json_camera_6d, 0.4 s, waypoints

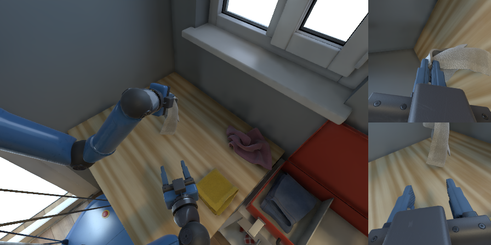R -36 154 588, -27 -55 79, 96 -23 16, 58. L -54 -91 643, 29 -20 94, -22 94 27, 7. Base. Camera 1472, -1 -60 -80
{"right": {"position": [-0.036, 0.154, 0.588], "rotation": [-0.098, -0.804, -0.586, 0.959, -0.235, 0.161], "gripper": 0.058}, "left": {"position": [-0.054, -0.091, 0.643], "rotation": [0.932, 0.280, -0.229, -0.217, 0.939, 0.265], "gripper": 0.007}, "base": [0.000, 0.000, 0.000]}

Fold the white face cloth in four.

{"right": {"position": [-0.036, 0.154, 0.588], "rotation": [-0.099, -0.805, -0.585, 0.959, -0.235, 0.160], "gripper": 0.058}, "left": {"position": [-0.061, -0.134, 0.584], "rotation": [0.916, 0.318, -0.244, -0.189, 0.879, 0.438], "gripper": 0.005}, "base": [0.000, 0.000, 0.000]}
